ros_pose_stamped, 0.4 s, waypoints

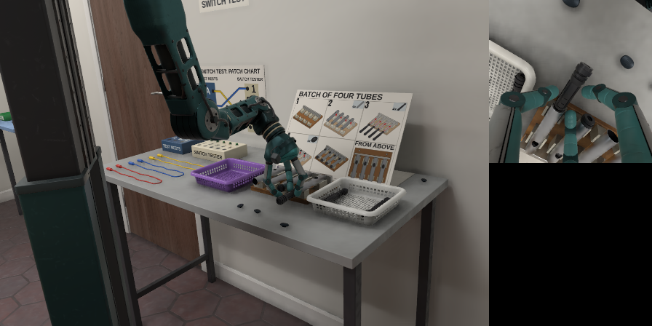R 392 200 46, 11 -7 -99, -57 82 -12, 39, tips 0 -29 152, 24 14 152, -24 14 152. Base. Camera 90 -818 458, 17 94 -29, 98 -20 -8
pose: {position: {x: 0.3918, y: 0.1997, z: 0.0464}, orientation: {x: -0.300, y: 0.952, z: -0.049, w: 0.042}}
gripper: {position: 0.0390}
thumb: {thumb_x: 0.0000, thumb_y: -0.0286, thumb_z: 0.1523}
index: {index_x: 0.0235, index_y: 0.0136, index_z: 0.1523}
middle: {middle_x: -0.0238, middle_y: 0.0138, middle_z: 0.1519}
base: {forward: 0.0000, left: 0.0000, turn_left: 0.000}

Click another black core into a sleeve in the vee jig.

pose: {position: {x: 0.3884, y: 0.1986, z: 0.0564}, orientation: {x: -0.308, y: 0.949, z: -0.048, w: 0.048}}
gripper: {position: 0.0427}
thumb: {thumb_x: 0.0000, thumb_y: -0.0297, thumb_z: 0.1523}
index: {index_x: 0.0256, index_y: 0.0146, index_z: 0.1523}
middle: {middle_x: -0.0258, middle_y: 0.0151, middle_z: 0.1519}
